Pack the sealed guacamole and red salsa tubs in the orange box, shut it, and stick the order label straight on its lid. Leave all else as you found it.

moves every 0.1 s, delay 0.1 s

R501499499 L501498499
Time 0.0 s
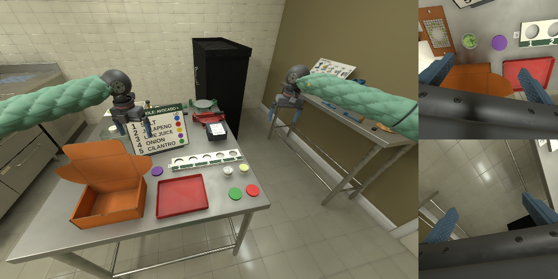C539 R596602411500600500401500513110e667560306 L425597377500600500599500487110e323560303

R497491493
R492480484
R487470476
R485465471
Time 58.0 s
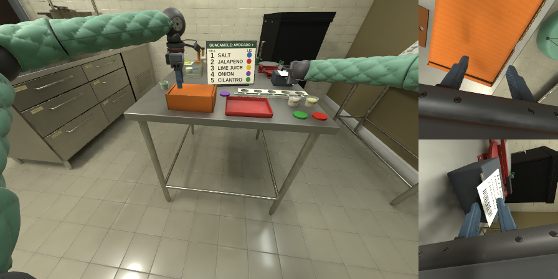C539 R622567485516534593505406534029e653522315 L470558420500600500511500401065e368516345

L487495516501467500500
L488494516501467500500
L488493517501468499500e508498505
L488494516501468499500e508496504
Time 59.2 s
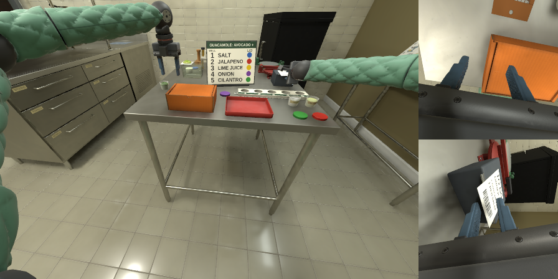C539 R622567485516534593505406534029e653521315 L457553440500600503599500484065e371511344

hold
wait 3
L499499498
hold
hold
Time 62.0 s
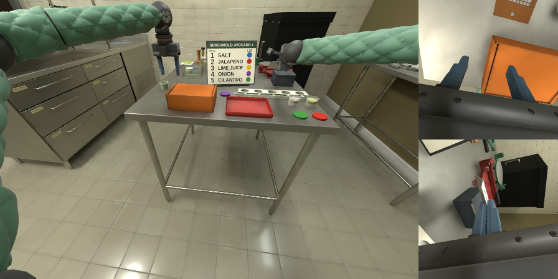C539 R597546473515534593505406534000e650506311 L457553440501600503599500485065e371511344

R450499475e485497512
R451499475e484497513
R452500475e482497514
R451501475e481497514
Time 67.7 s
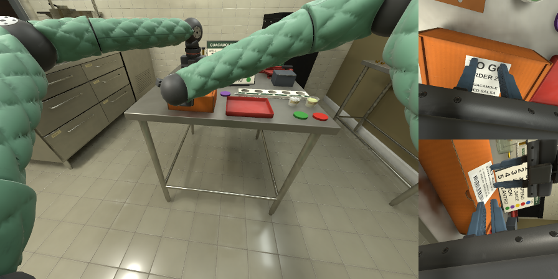C539 R488558405514534593505406534010e594491336 L486565436501600503599500486036e389512354

R547475488e547493479 L498500483
R549478491e549496477 L498507490
R550481494e549499476 L500507497
R553483495e551502474 L501504499
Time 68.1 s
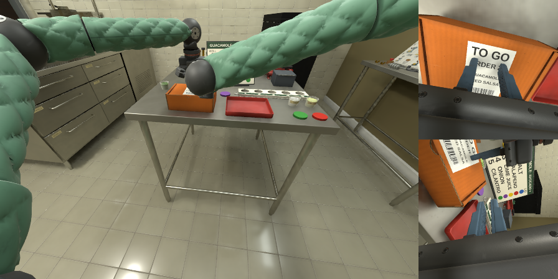C539 R508548401513534593505406534010e613485326 L485566432501600503599500486036e384511352

R553485495e550505473 L501498498
R554485496500500500500e549506470 L501494497
R549486496e544507471 L500492492
R540488496e534508477 L499494484
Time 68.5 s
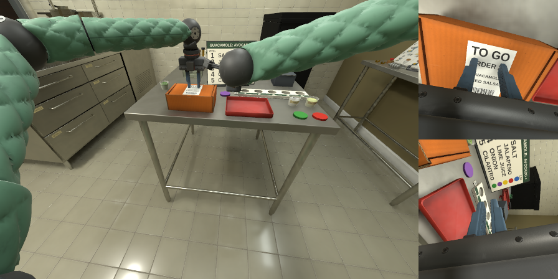C539 R530542399513534593505406534010e634485312 L485565431501600503599500486036e384511352

R525492497 L498500483
R511496499 L498506490
L499507497
hold
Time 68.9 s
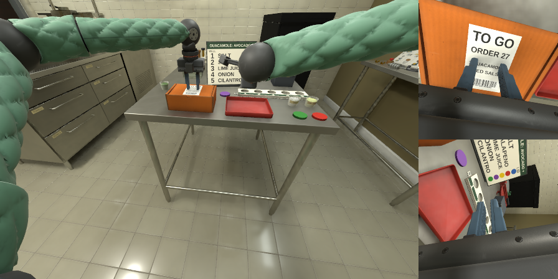C539 R538540399513534593505406534010e644487304 L484566426501600503599500486036e380511351

L500498498
L500493497
L499492492
L499494484
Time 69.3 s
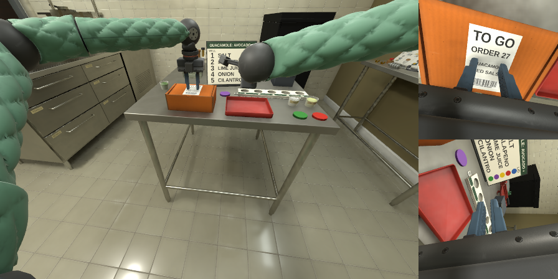C539 R538540399513534593505406534010e644487304 L484565425501600503599500486036e380511350

L498500483
L499505489
L500507496
hold
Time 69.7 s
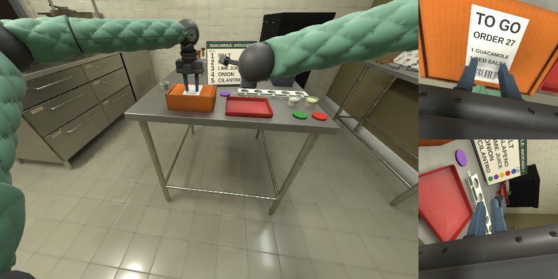C539 R538540399513534593505406534010e644487304 L483566421501600503599500486036e377512349

L500498499
L500493497e505498502
L500492492
L499494483
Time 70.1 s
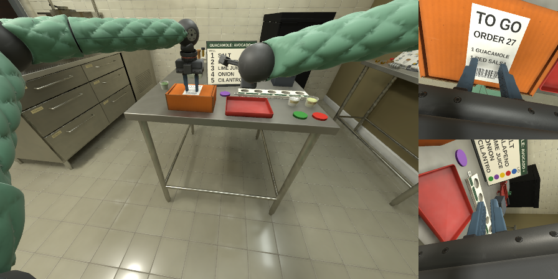C539 R538540399513534593505406534010e644487304 L483565420501600503599500486036e377511348

L498500482
L499505490
L500507497
hold
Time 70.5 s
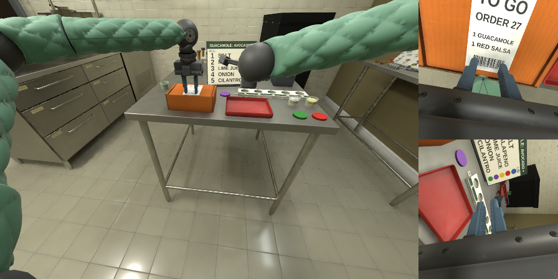C539 R538540399513534593505406534010e644487304 L483567415501600503599500486036e374511347

L500501499
hold
hold
R500499499500500500540 L499483499
R501498499500500500540 L495466499e504488498
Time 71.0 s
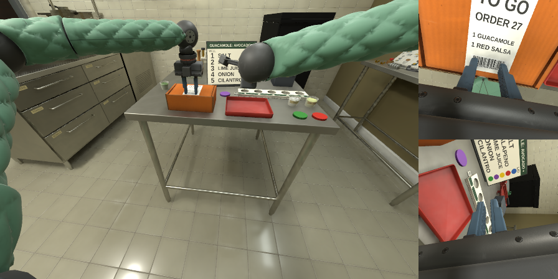C539 R538540399513534593505406534010e644487304 L482566415500600503599500486036e374511347

R501498498500500500540 L480457498e494487491
R501497497500500500540 L464460497e483492485
R499498498500500500530 L454467497e477499483
L451471497e476502483
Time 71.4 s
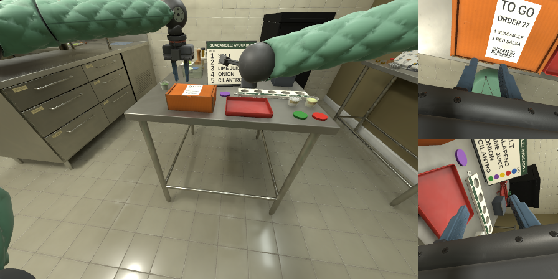C539 R538540398513535593505406534080e644486304 L472551415501600503599500486036e369506341

L449471498e476502482
L451472498e479500482
L459475497
L468481497
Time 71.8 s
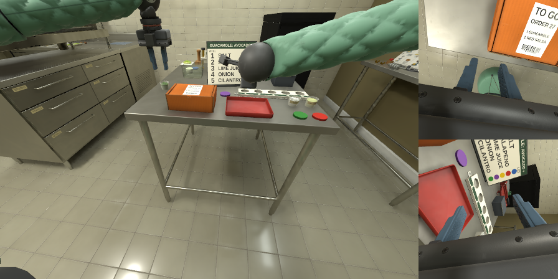C539 R538540399513535593505406534081e644486304 L451539414501600503599499486036e358506332

L483489498
hold
hold
hold
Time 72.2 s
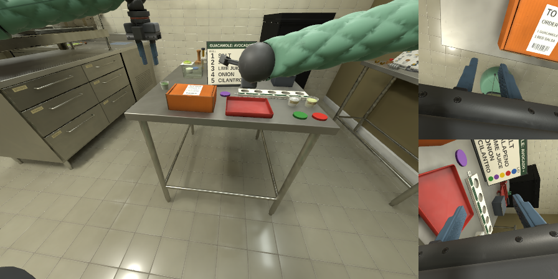C539 R538540399513535593505406534081e645487304 L445536414501600503599500486036e353506328

hold
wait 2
R501499499 L502498499
hold
hold
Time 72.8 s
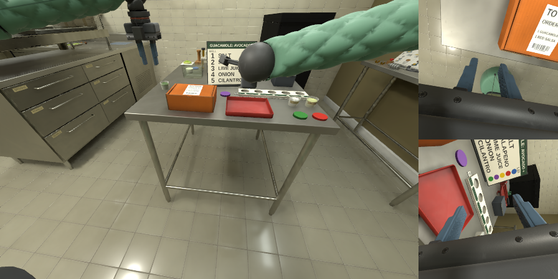C539 R538540399513535593505406534081e645487304 L445536414501600503599500486036e353506328

L501498498
hold
hold
hold
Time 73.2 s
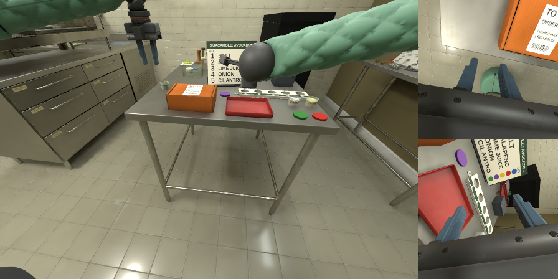C539 R538540399513535593505406534081e645487304 L445536414501600503599500486036e353506328

hold
hold
hold
hold
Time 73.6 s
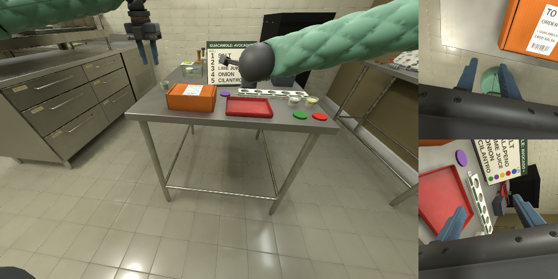C539 R538540399513535593505406534081e645487304 L445536414501600503599500486036e353506328

done
